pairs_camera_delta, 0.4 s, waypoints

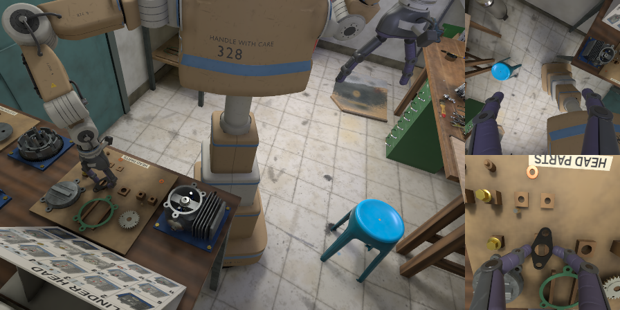R -420 88 907, -10 67 74, 93 33 -17, 33, tips 0 -26 145, 0 23 146. L 306 -167 604, -10 66 74, -99 0 -13, 126, tips 0 75 146, 0 -74 147. Base. Camera 790, 10 -66 -74

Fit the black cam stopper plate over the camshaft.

R: position x=+4 y=-7 z=-9 grip=-15 thumb thumb_x=+0 thumb_y=+11 thumb_z=-3 index index_x=+0 index_y=-15 index_z=-4 | L: position x=+0 y=+0 z=+0 rotation rx=+0.1 ry=+0.0 rz=+0.0
